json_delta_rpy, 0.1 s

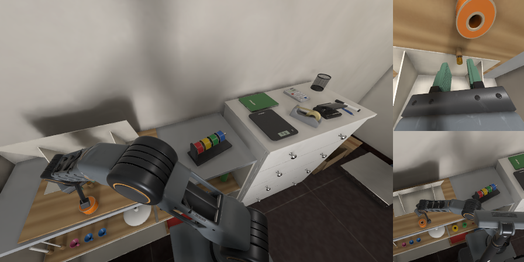R 413 480 97, 32 18 -93, -49 87 0, 35. Base. Camera 17 142 658, 67 -21 -71, -30 -95 0

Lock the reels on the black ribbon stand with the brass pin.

{"arm": {"position": {"x": 4.1, "y": 2.6, "z": -9.7}}}
